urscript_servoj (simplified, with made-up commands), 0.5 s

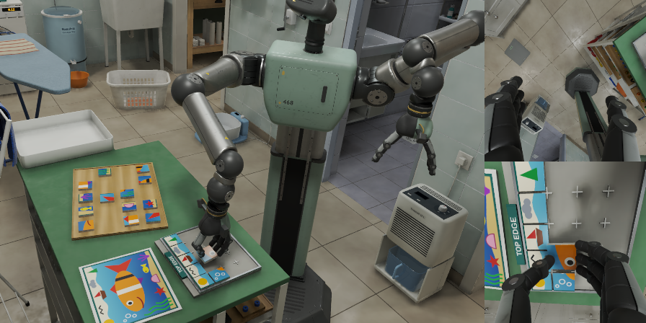R joints 98 21 -120 75 -71 12 6, 602 -200 60, -4 -11 -99, -75 66 -5, 32, tips 0 -26 145, 23 24 146, 0 24 147, -23 24 147. L joints -19 140 36 113 -75 44 -126, 454 306 381, 0 0 -100, 0 -100 0, 126, tips 0 76 145, 23 -74 147, 0 -74 147, -23 -74 147. Torso joints 814. Base. Camera 1637 46 1003, -85 -14 -51, -20 98 7
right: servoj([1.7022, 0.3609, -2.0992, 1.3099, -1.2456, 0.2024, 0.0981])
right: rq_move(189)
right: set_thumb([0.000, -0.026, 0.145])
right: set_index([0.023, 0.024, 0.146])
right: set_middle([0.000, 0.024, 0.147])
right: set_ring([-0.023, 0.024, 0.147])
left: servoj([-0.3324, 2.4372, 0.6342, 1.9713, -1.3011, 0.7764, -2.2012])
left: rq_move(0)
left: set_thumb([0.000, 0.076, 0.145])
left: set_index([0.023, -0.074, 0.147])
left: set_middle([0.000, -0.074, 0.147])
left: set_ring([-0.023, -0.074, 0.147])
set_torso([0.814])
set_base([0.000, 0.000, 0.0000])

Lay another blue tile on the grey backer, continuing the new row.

right: servoj([1.6715, 0.2936, -2.0886, 1.1987, -1.2533, 0.2292, 0.1122])
right: rq_move(219)
right: set_thumb([0.000, -0.012, 0.140])
right: set_index([0.023, 0.017, 0.145])
right: set_middle([0.000, 0.016, 0.145])
right: set_ring([-0.023, 0.017, 0.145])
left: servoj([-0.3325, 2.4354, 0.6339, 1.9725, -1.3004, 0.7756, -2.2006])
set_base([0.000, 0.000, -0.0002])
